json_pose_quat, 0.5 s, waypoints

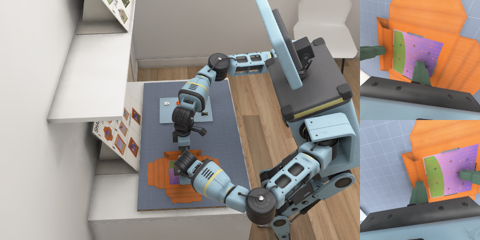R 557 57 42, 1 4 -100, -4 100 4, 0. L 558 175 27, 3 -42 -91, -2 91 -42, 0. Base. Camera 571 1129 1279, 0 -72 -70, -100 3 -2
{"right": {"position": [0.557, 0.057, 0.042], "rotation": [0.003, -0.017, 1.000, 0.020], "gripper": 0.000}, "left": {"position": [0.558, 0.175, 0.027], "rotation": [0.012, -0.015, 0.977, -0.214], "gripper": 0.000}, "base": [0.000, 0.000, 0.000]}

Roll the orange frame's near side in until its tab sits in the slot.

{"right": {"position": [0.559, 0.065, 0.044], "rotation": [0.001, -0.017, 0.999, 0.041]}, "left": {"position": [0.557, 0.175, 0.018], "rotation": [0.007, -0.016, 0.977, -0.212]}}
